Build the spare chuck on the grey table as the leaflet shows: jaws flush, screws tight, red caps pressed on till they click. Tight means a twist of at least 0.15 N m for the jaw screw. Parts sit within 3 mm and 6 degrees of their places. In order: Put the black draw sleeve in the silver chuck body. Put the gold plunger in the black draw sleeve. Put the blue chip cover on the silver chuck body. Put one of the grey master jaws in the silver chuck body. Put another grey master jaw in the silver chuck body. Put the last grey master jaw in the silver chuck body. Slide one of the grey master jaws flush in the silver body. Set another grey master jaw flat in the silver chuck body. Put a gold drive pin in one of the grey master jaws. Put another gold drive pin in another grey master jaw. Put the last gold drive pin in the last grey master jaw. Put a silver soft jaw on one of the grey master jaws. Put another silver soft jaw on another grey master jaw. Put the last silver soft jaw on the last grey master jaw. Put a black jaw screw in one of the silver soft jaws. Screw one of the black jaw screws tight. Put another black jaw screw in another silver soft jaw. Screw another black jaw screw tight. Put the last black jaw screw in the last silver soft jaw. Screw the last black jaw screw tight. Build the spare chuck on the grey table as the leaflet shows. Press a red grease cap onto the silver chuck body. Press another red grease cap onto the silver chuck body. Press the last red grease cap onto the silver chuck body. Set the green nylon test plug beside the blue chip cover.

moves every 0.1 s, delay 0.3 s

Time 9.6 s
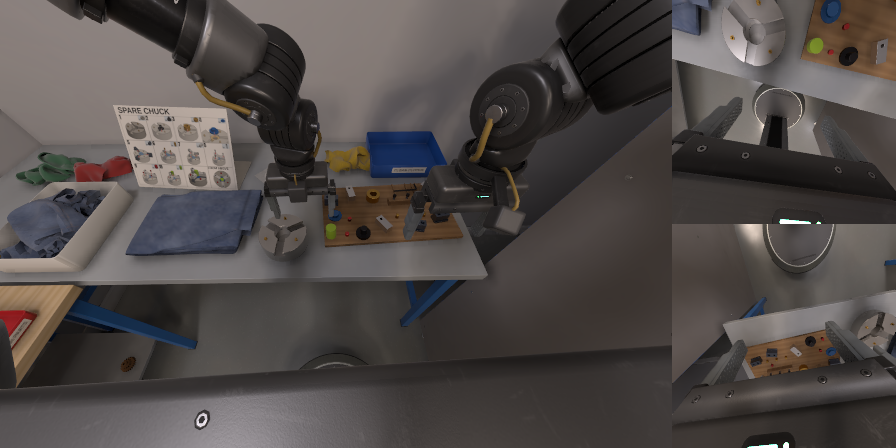C554 R544576307500600500400500494110e603483301 L481596334500600500600500506110e438486308

hold
L498500499
L494500499500499500500
L486500498500498500500
L478500496500497500500
L467500494500496500500e466500499
L458500492500495500500e453504500
L451500491500493500500e441511500
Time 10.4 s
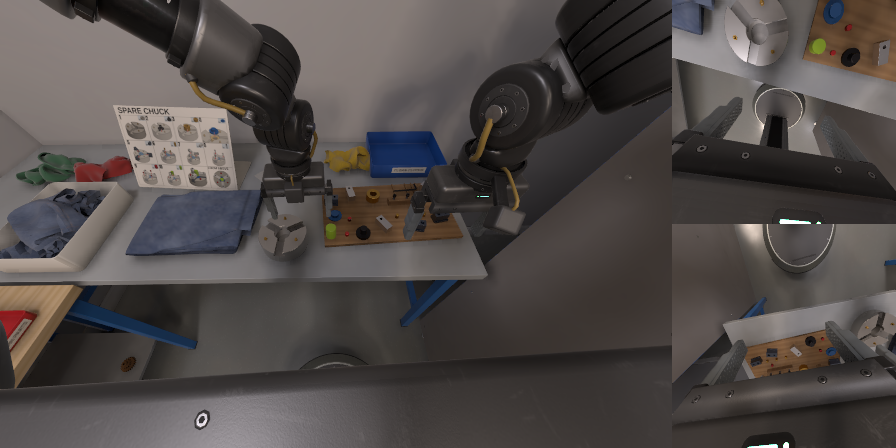C554 R544576307500600500400500494110e603483301 L478597333500600500600500507110e435486308

L446500490500493500500e435515496
L446500490500493500500e436518492
L448500490500493500500e442516488
L456500492500494500500e453513486
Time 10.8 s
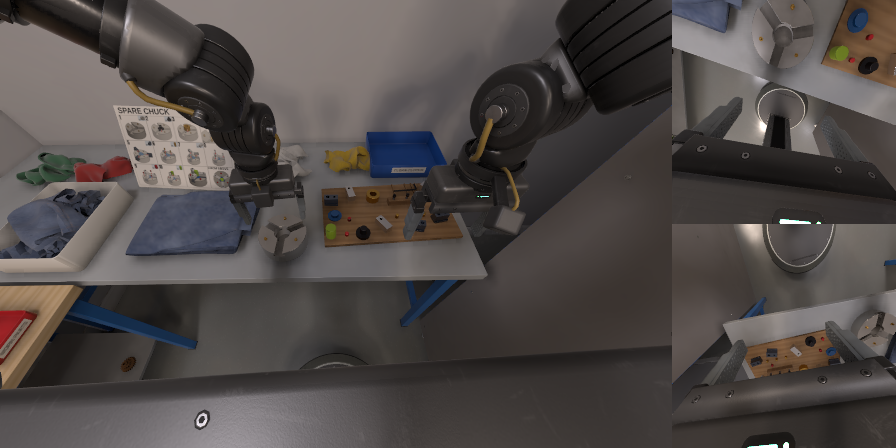C554 R544577307500600500400500494110e603483301 L462596330500600500599500514110e417487307

L465500493500495501500e463513488
L476500495e475511491
L485500497499498501500
L492500499
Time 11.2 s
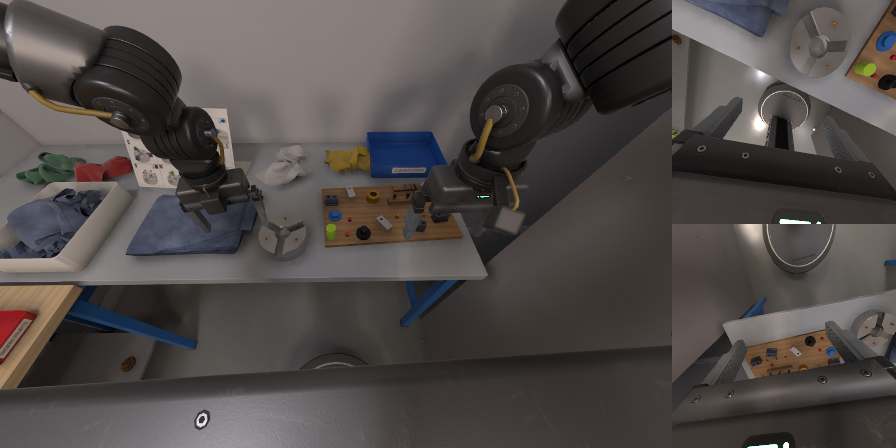C554 R544577307500600500400500494110e604483301 L440597326501600500597499524110e390496302

L497500500500499500500
hold
hold
R500499500 L501499500
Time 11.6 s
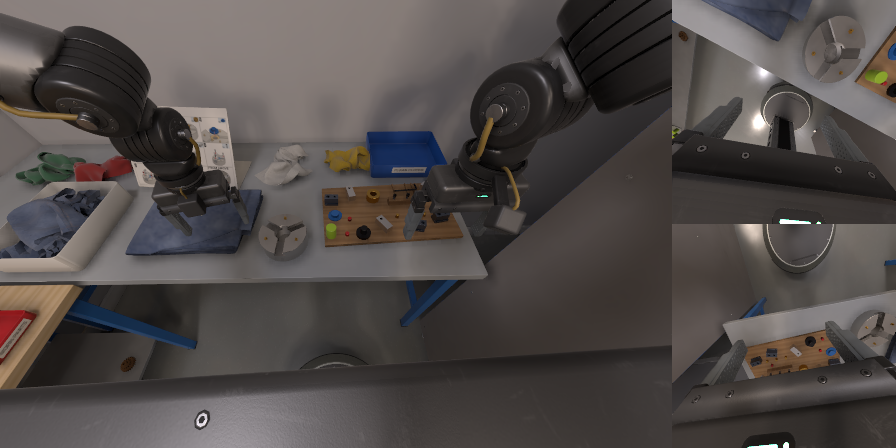C554 R544576307500600500400500494110e604483301 L434596325500600500596500527110e385497300

R500494500e500494500 L501494500e501493501
R500485500e500485501 L500485500e501485501
R500478499e500478500 L500477499e500478500
R500475499e500477499 L500475499e500477499
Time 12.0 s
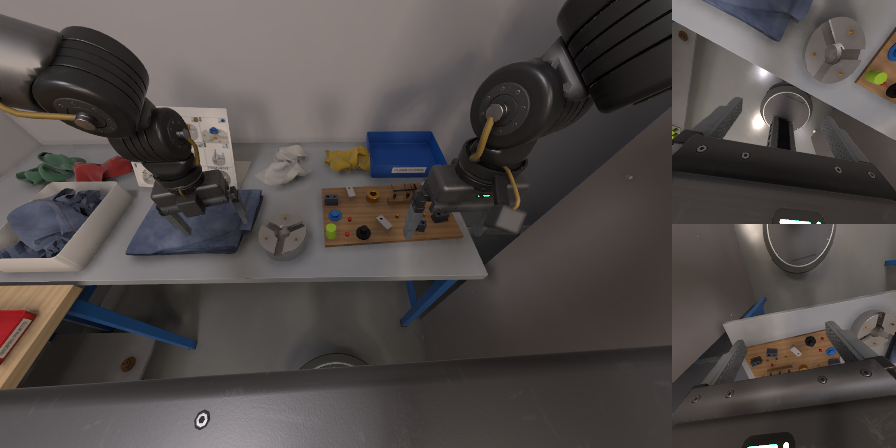C554 R545576307500600500400500494110e603483301 L434596325500600500596500527110e385497300

R500477499e500478499 L500476499e500478499
R500481500e499480502 L500481500e500480502
R500490500e499488503
Re499496501 L500498501
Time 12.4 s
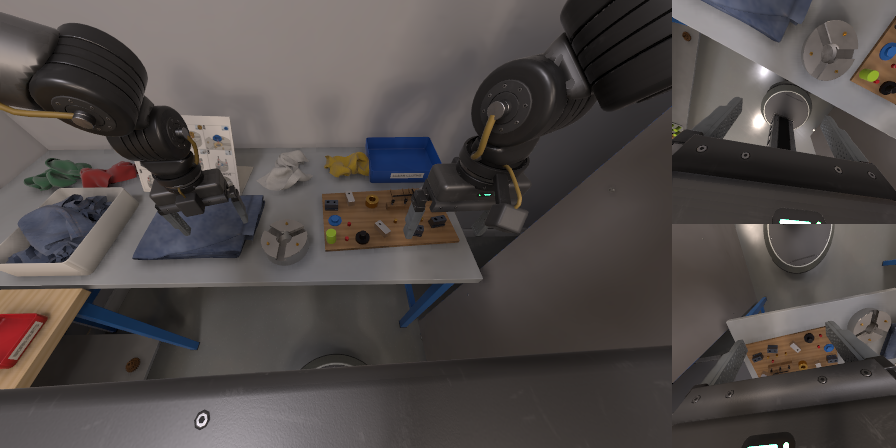C554 R544575307500600500400500494110e604484300 L434596325500600500596500527110e385498299

hold
hold
hold
hold
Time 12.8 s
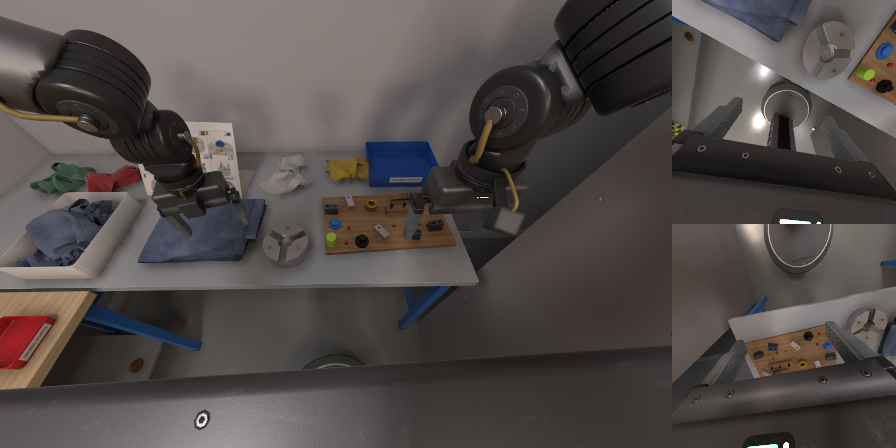C554 R544577307500600500400500494110e603483301 L434597325500600500596500527110e385497300

R500500500 B501500505
B502500517
B503500532
R498500501 L498501500 B504500546
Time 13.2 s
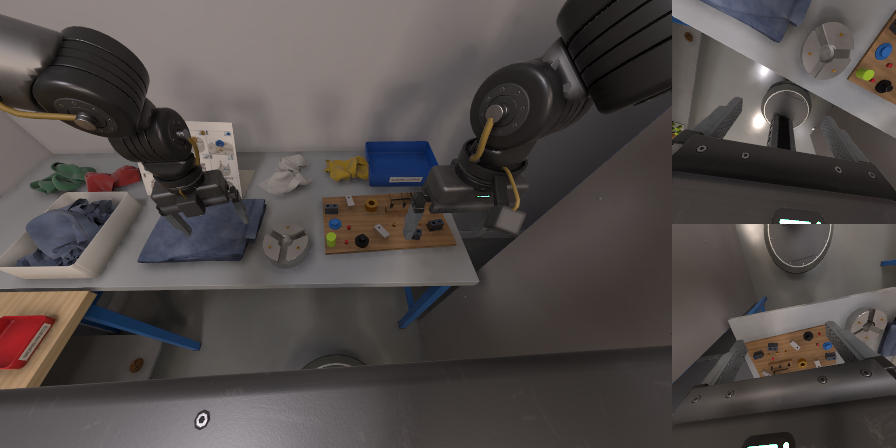C554 R544576307500600500400500494110e603483301 L434596325500600500596500527110e385497300

B506500557
L497500499 B507500566
B508501573
R499500500 B508501576
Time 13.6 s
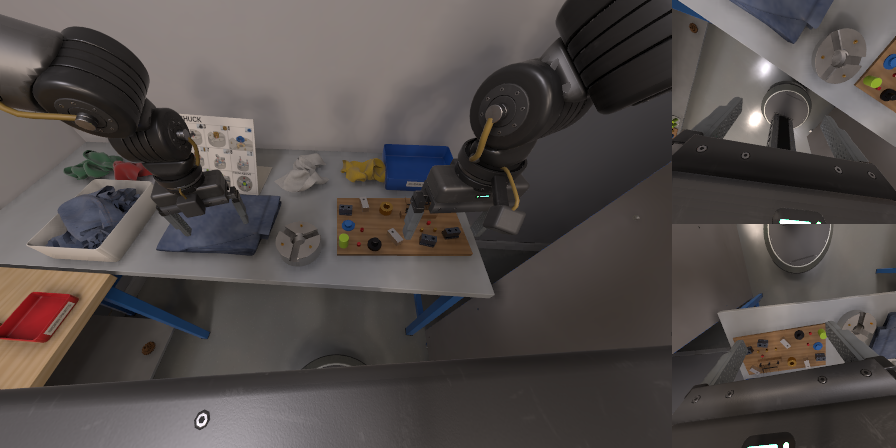C554 R544576307500600500400500494110e604483298 L433596325500600500596500527110e386497302

L500500499 B508501577
B508501574
B507501570
B506500562
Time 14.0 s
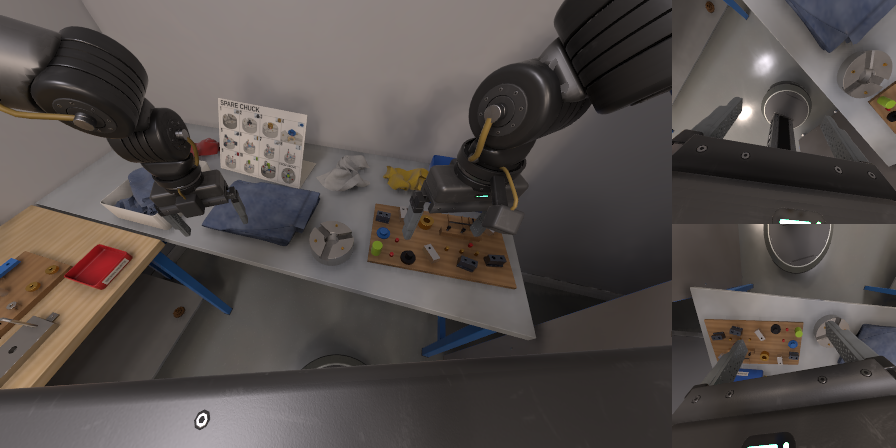C554 R544577307500600500400500494110e605483297 L433596325500600500596500527110e387497302

B505500552
B505500540
R502500499 L502499500 B503500527
hold
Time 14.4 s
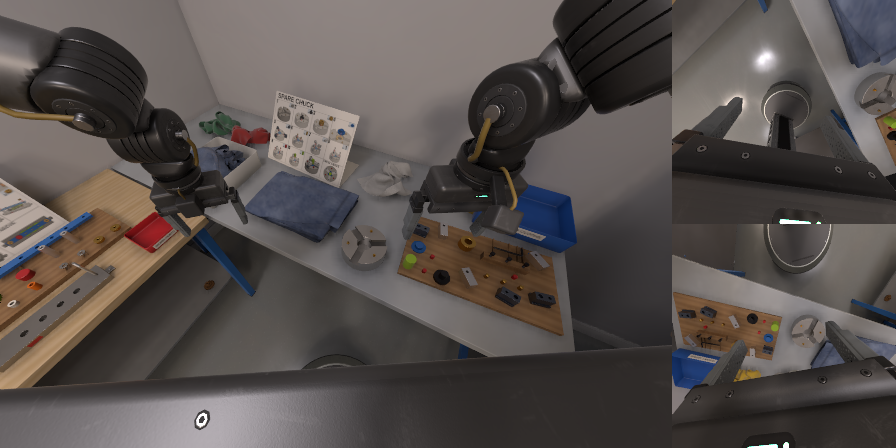C554 R544576307500600500400500494110e603483301 L433597325501600500596500527110e385497299

R503500499 L503499500
hold
hold
hold
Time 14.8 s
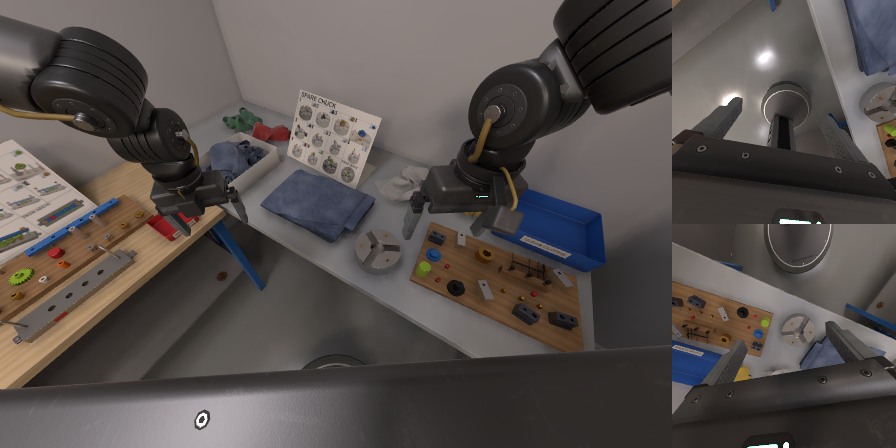C554 R544576307500600500400500494110e603483301 L433597325501600500596500527110e385497299

hold
R500506501499502499500e488481487
R505512502500505499490e474464472
R511516504500510500500e463457465
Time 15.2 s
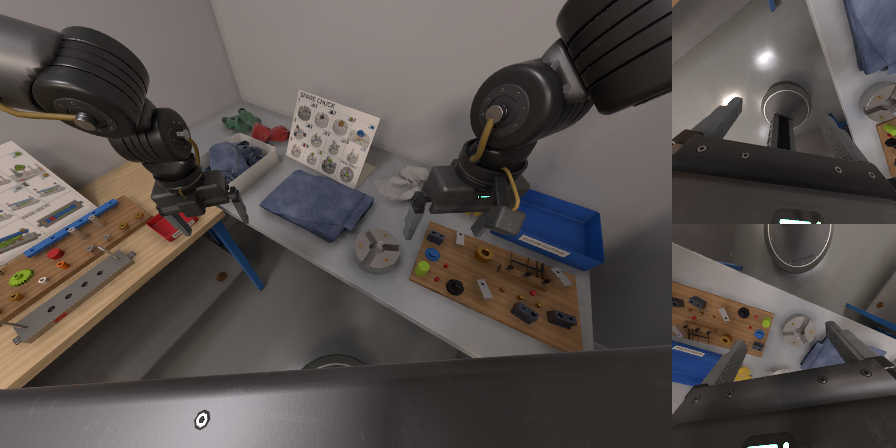C554 R544576307500600500400500494110e603483301 L434596325500600500596500527110e385497300

R516519506501515501479e461466473
R522524510501521500500e485493498
R528530513500527500486e519522521
R535536514500532501500e542540531
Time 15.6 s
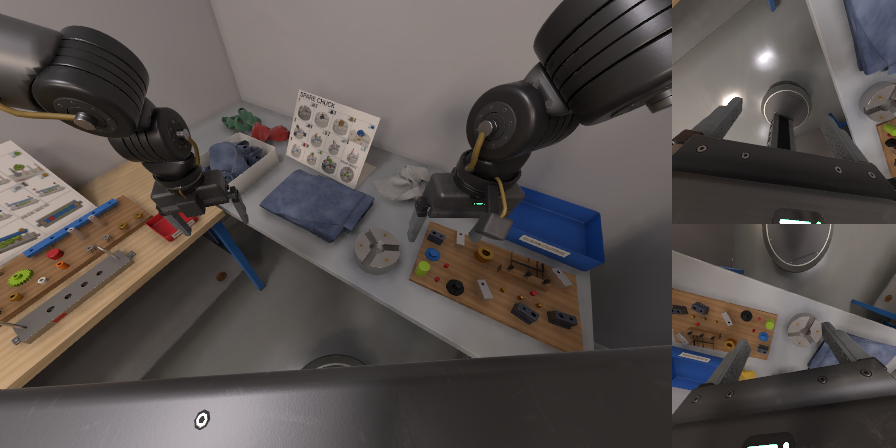C554 R547582308500600499400501504093e594472292 L434596325500600500596500527110e385497300

R540539514500534501485e549547528
R542540511500536500500e551553523
R540540508500536499485e549555515
R538540506501537499500e548555508
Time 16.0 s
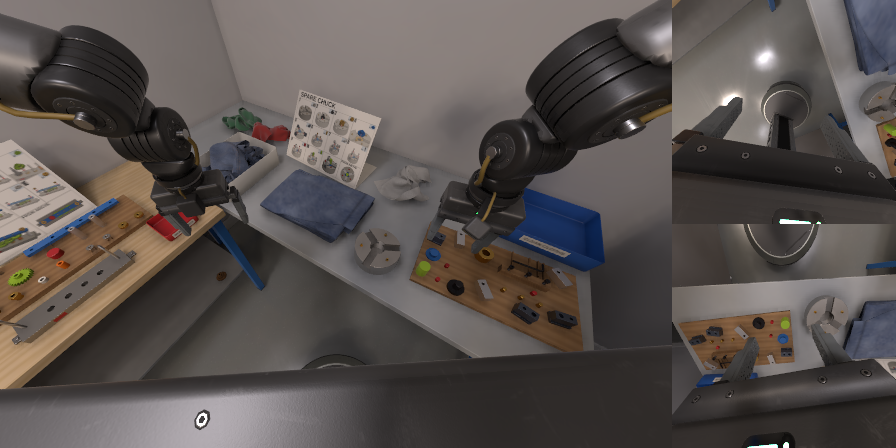C554 R561597314499600499413500549061e603482299 L434597325500600500596500527110e385497299

R538541506501536499500e547557501
R539541505501535499500e546559494
R537541504500532499500e542560489
R532538502500527500500e534555486
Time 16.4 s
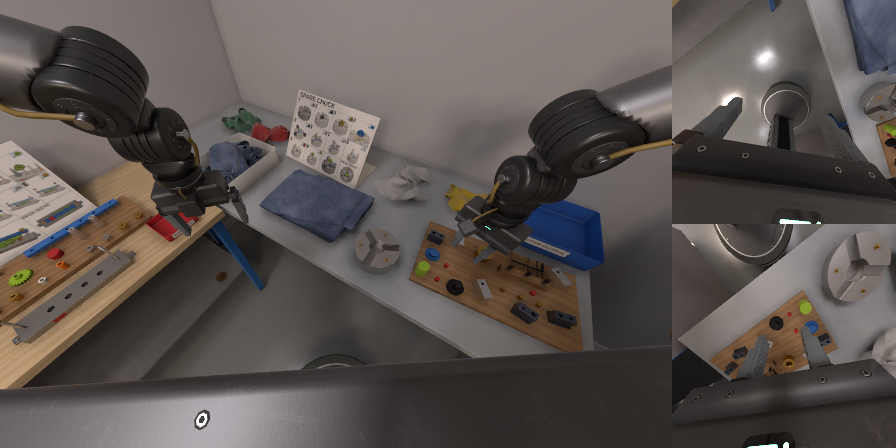C554 R576612317500600500443500582046e618499304 L434596325500600500596500527110e385497300

R525535501501521500500e525548487
R516530500501515499500e517538491
R509526500501509499500e509531496
R504521500500504500500e505523498
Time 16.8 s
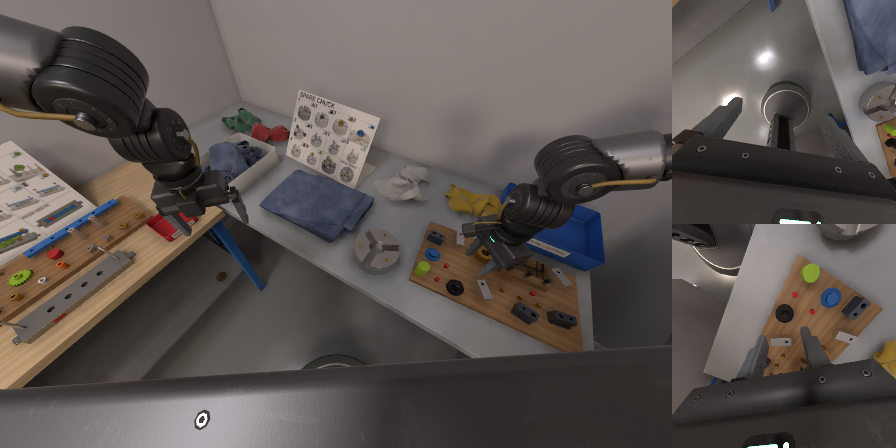C554 R589628318499600499483501598046e635523300 L434596325500600500596500527110e384497299

R501516500500501500500e504517499
R501509500
R500503500
hold
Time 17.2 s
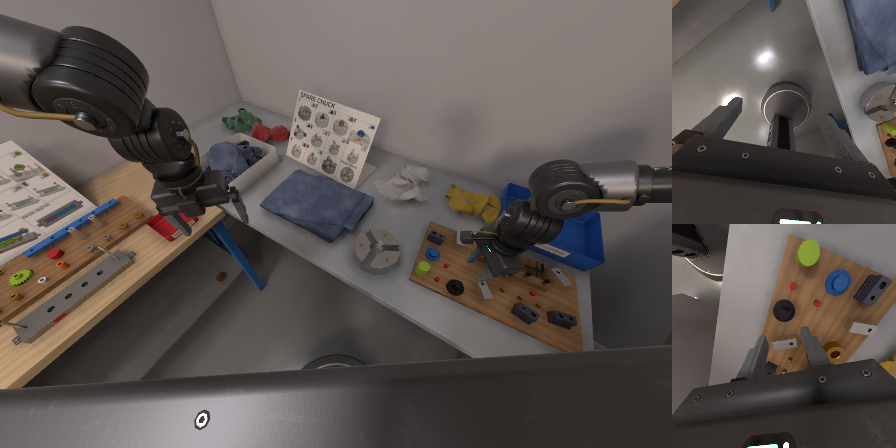C554 R594639318500600499494501600046e640536297 L434596325500600500596500527110e385497300

hold
hold
hold
R500503500500502500500
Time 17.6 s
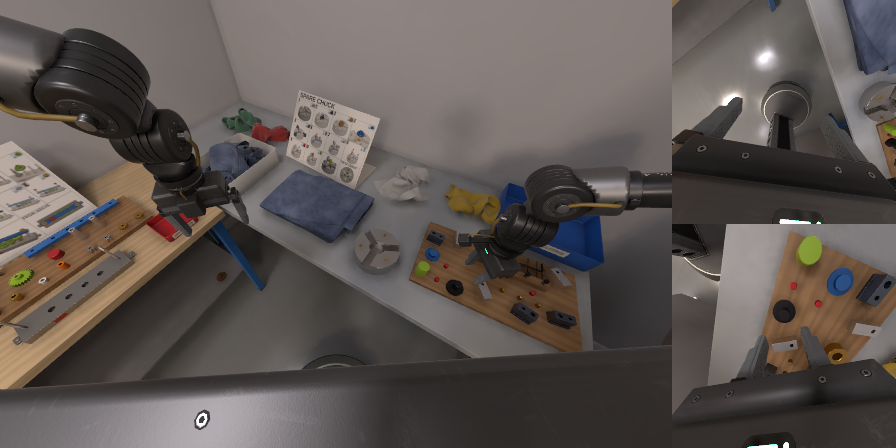C554 R593641318500600500494500600046e640539298 L434597325500600500596500527110e385497300

R500506500501503500500e500508500
R500509500501505500500e501513499
R500512500500508500500e502513499
R501514500500510500500e501515500
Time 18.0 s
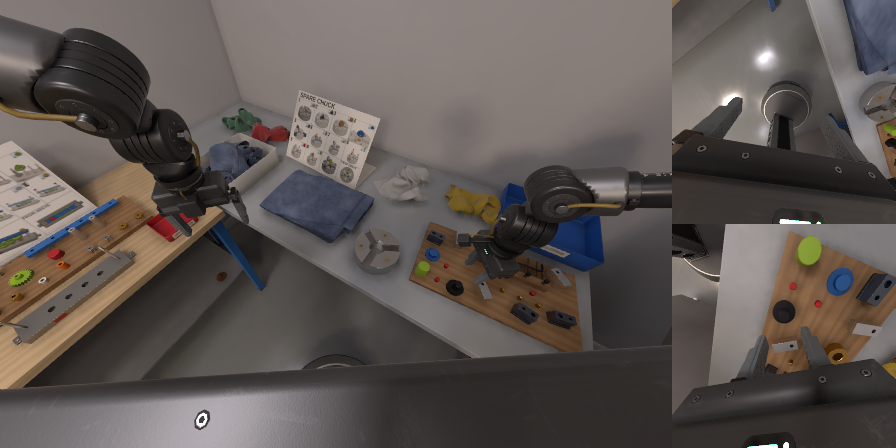C554 R593641318500600500496500600046e640539298 L434597325500600500596500527110e385497300

R501515500500511500500e502516499
R501516500500511500500
R500515500500510500500
R499515499500507500500
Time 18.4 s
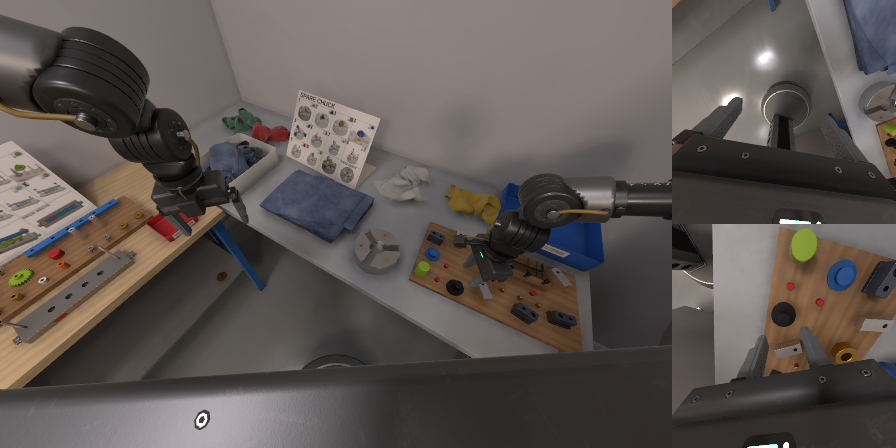C554 R593646318500600500507500600046e641544298 L434597325500600500596500527110e385497300

R500513500501504500500
R500510500
R500507500
R500504500
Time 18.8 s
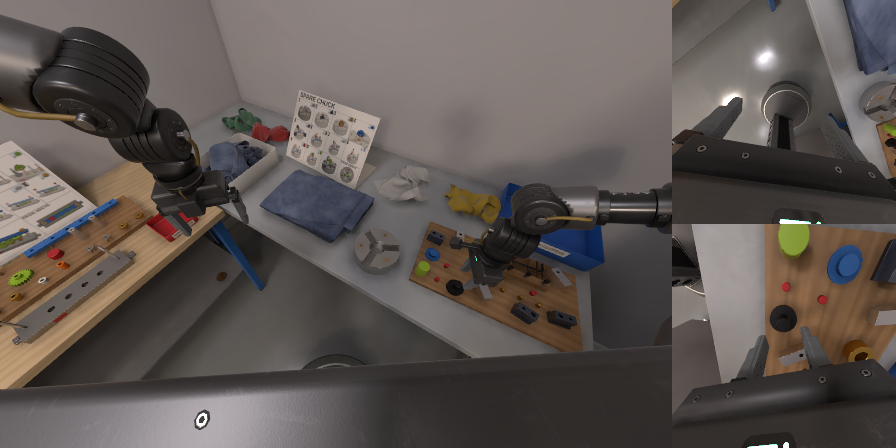C554 R593653318500600500520500598046e640549298 L434597325500600500596500527110e385497300

R500502500
hold
hold
hold
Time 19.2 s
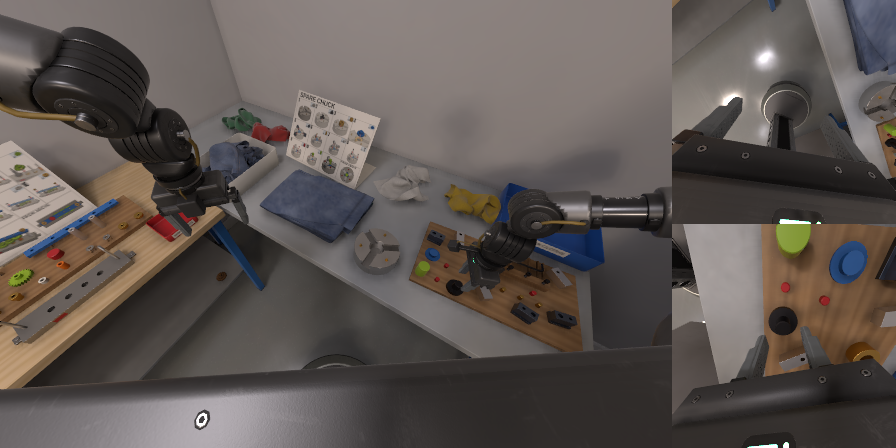C554 R594655318500600500520500598046e640551298 L434597325500600500596500527110e385497300

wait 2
R499504499
R499510499499500500500
R499513499
R499514500
R499512500
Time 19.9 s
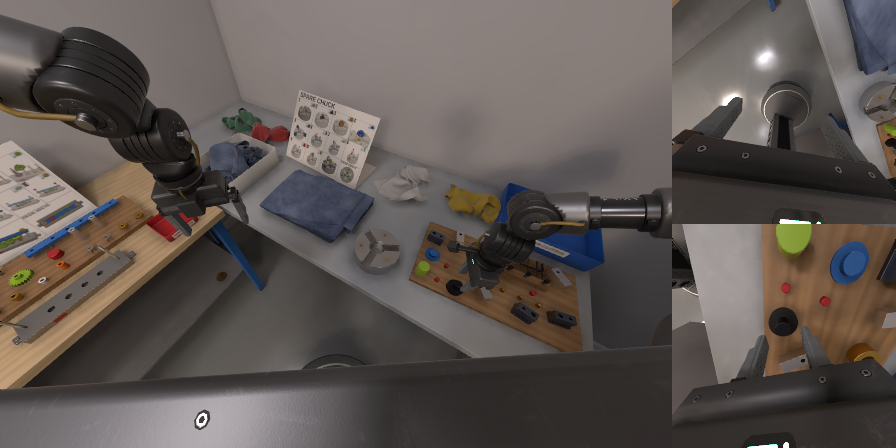C554 R593657318500600500520499598046e640552299 L434597325500600500596500527110e385497300

R500510500
R500505500
hold
hold
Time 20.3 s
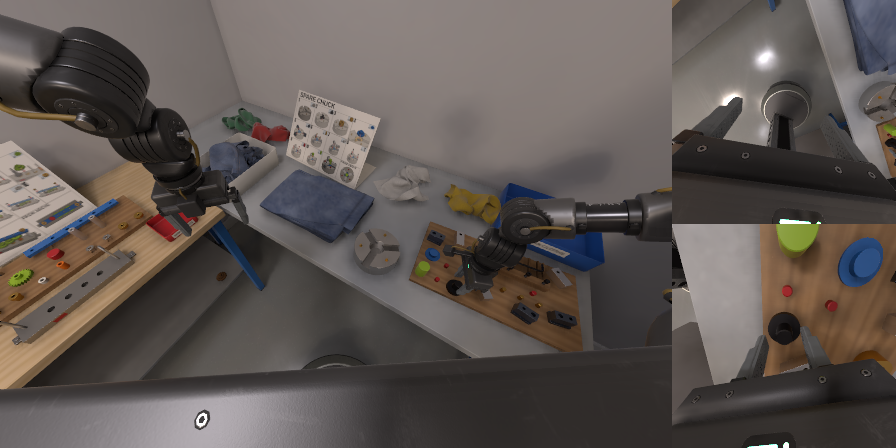C554 R593662318500600499520500598046e638555300 L434597325500600500596500527110e385497300

R500500500500500500460
R500500500500500500460
R500500500500500500460
R500500500500500500467
hold
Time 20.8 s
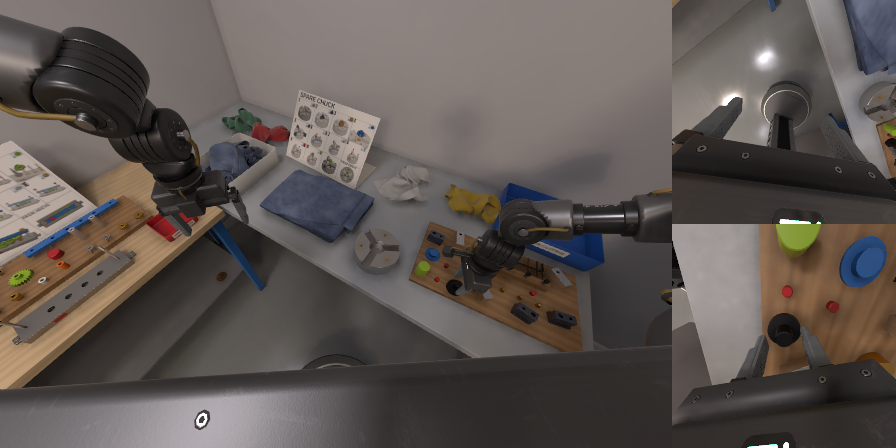C554 R593663318500600500520500598046e638556300 L434597325500600500596500527110e385497300

hold
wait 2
R500494500
R500487500
R497479502501501500500
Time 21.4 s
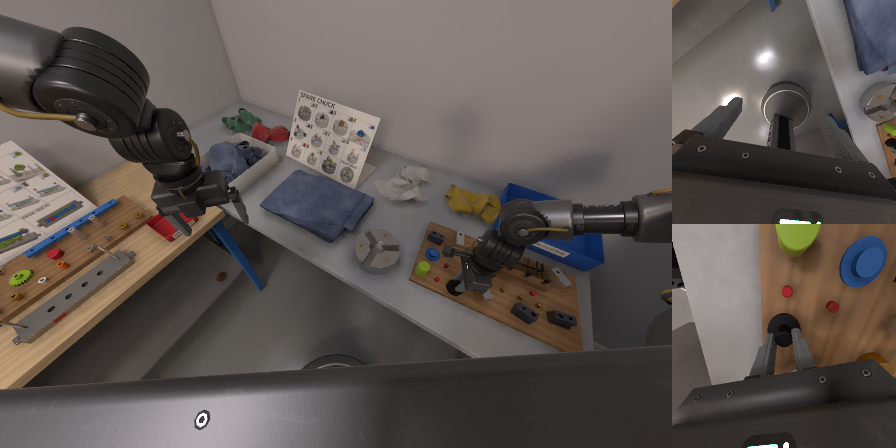C554 R593663318500600499520500598023e638556300 L434597325500600500596500527110e385497300

R492475504
R485473508500503500500
R479475512499504500500
R470478519500506500500e477486527
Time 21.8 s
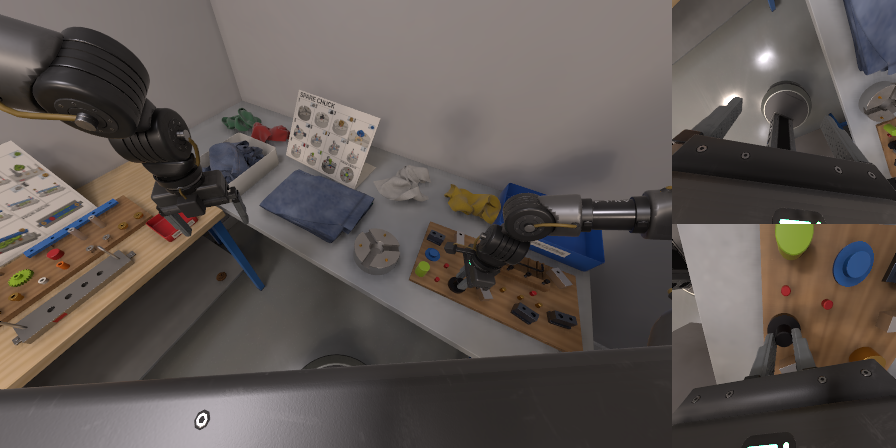C554 R592657319500600500521500598023e639554299 L434596325500600500596500527110e385497300

R463482522500507500500e471488533
R458486524500508500500e463490535
R454489526500509500500e459494535
R453493526500509500500e456496533
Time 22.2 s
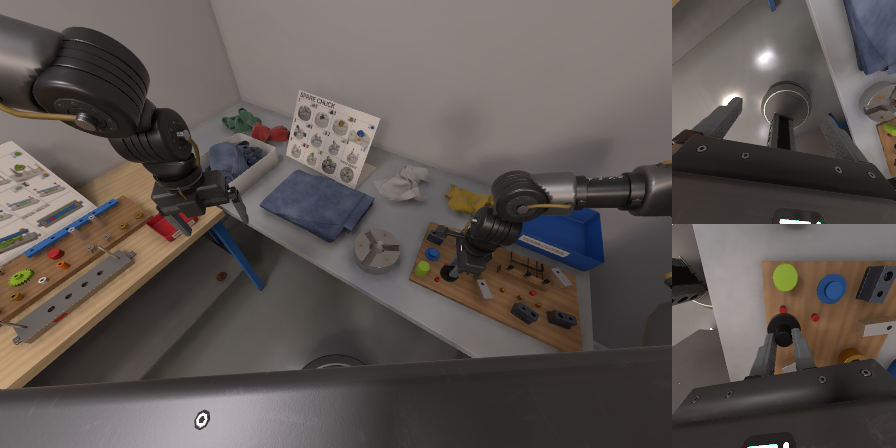C554 R582648325500600500528500596023e633548306 L434596325500600500596500527110e385497300

R452496526501509500500
R451498526501509500500
R453500524500509500500
R455502523500509501500
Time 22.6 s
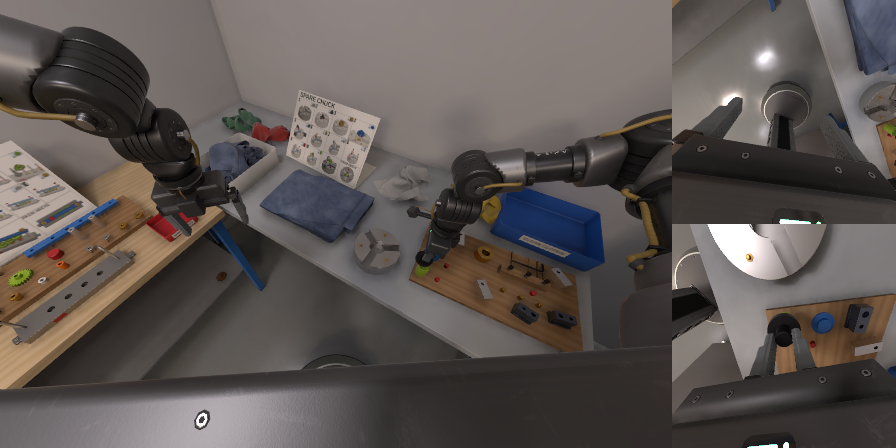C554 R564644335500600499540500592023e617545321 L434596325500600500596500527110e385497300

R458504521501508501500
R465506516501506500500
R474507512501505500500
R482508508500504500500
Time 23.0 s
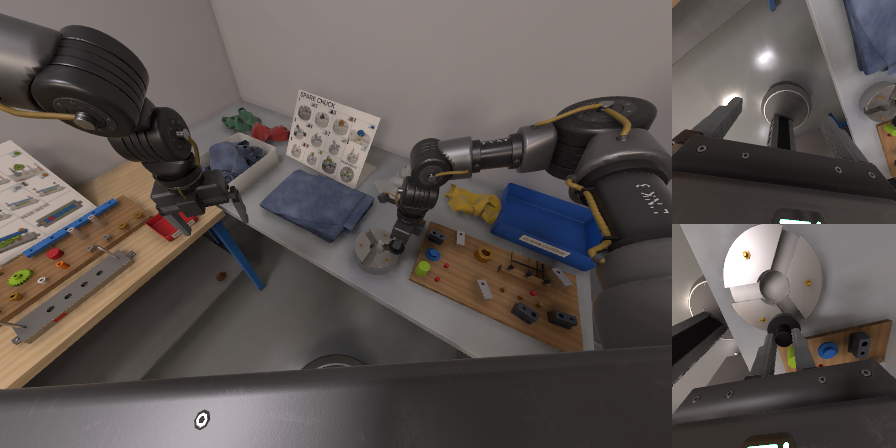C554 R545644345500600499551500586023e598547330 L434596325500600500596500527110e385497299

R490509505
R495509502
R499507501
R500504500
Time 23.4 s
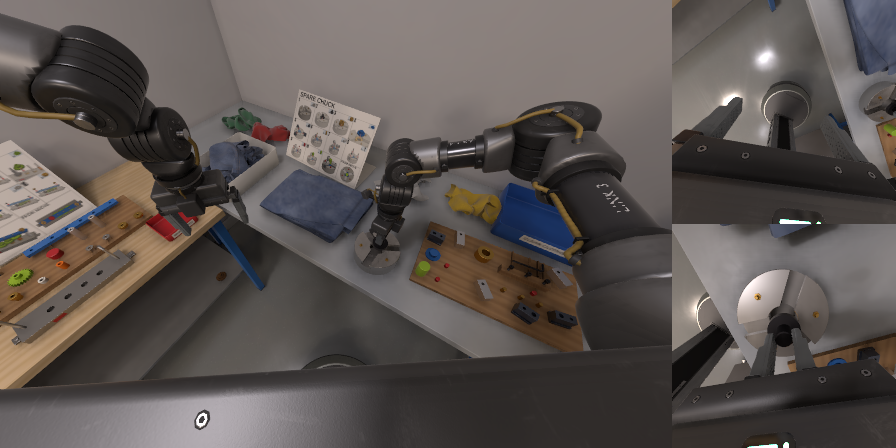C554 R534648350500600499557500582023e586550334 L434596325500600500596500527110e385497299

hold
hold
R500499499
hold
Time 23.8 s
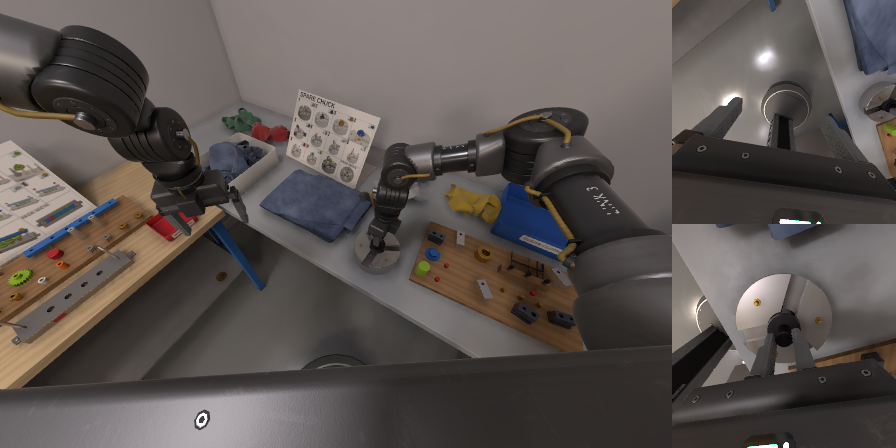C554 R534651350500600500557500582023e584553335 L434596325500600500596500527110e385497299

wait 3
R501500499
R501501499
R500503499
R500505500
R500505500
R500505500
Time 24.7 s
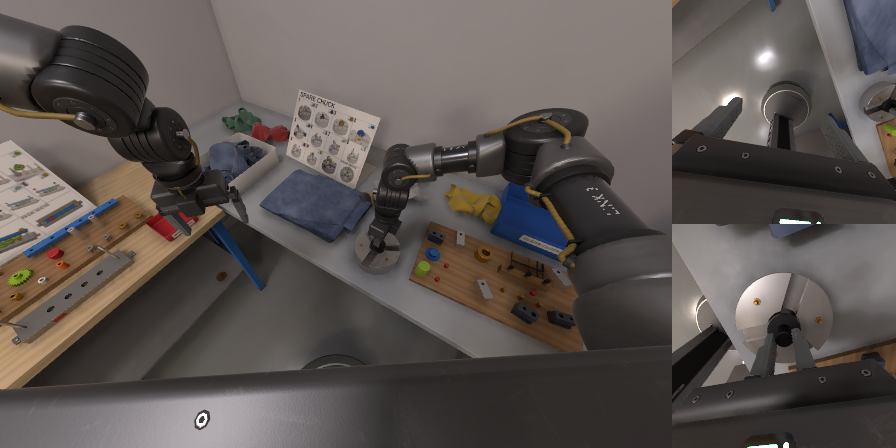C554 R534651350500600500557500582023e585553335 L434596325500600500596500527110e385497299

R500505500
R500505500
R500505499
R500505499
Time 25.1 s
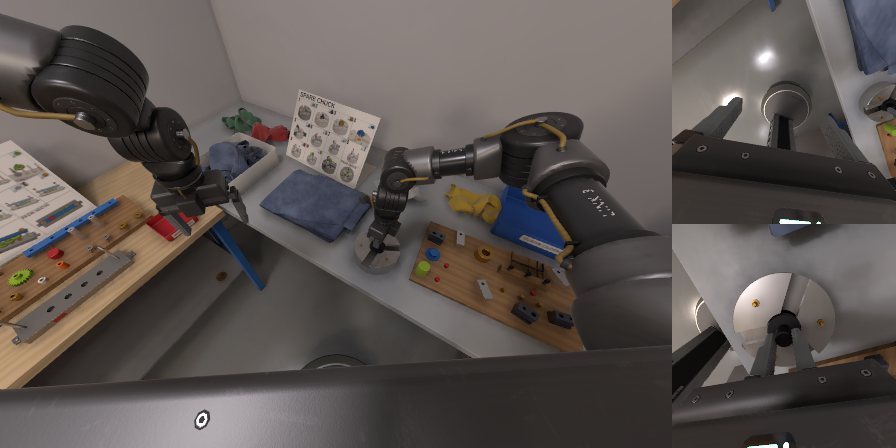C554 R534654350500600500557500582023e584555334 L434596325500600500596500527110e385497299

R500505500
R500504500
R500505500
R500505500
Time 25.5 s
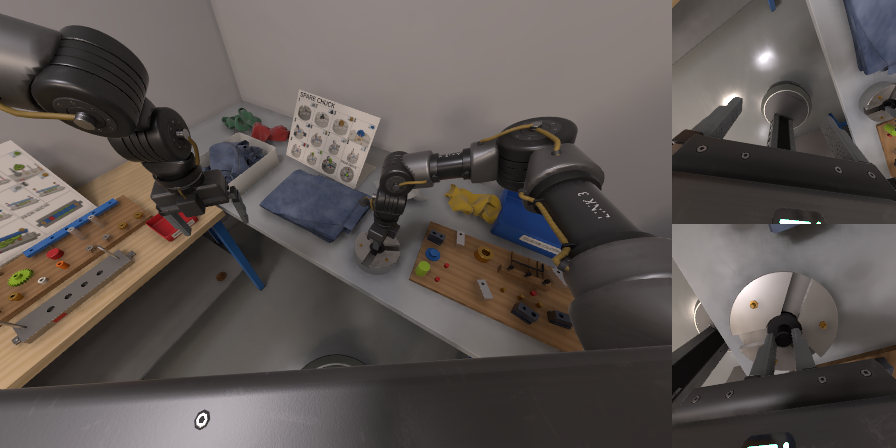C554 R534657350500600500557500582023e584557334 L434596325500600500596500527110e385497299

R500505499e496501501
R500505499
R500504500
R500505500
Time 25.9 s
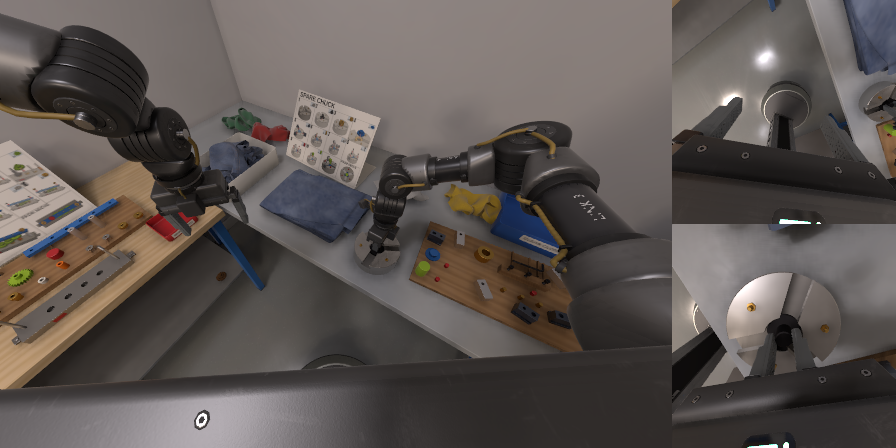C554 R534659350500600500557500582023e583558334 L434596325500600500596500527110e385497299

R500505500
R500505499
R500504500
R500504500
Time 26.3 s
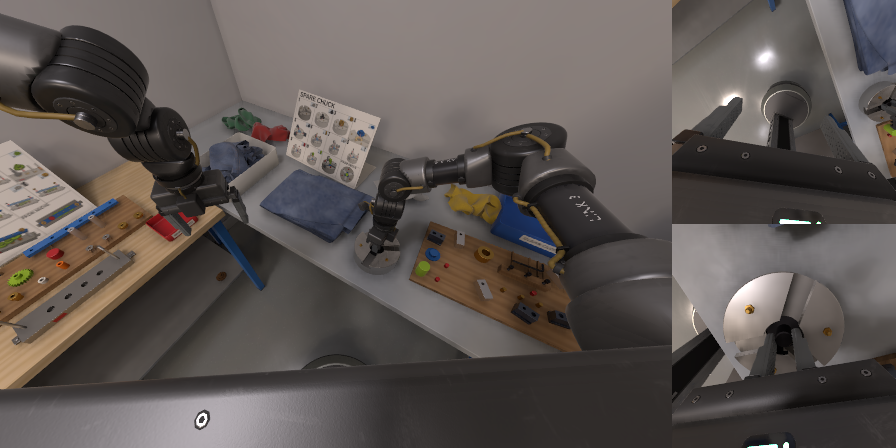C554 R534661350500600500557500582023e582559334 L434596325500600500596500527110e385497299

R500504500
R500503499
R500499500
hold
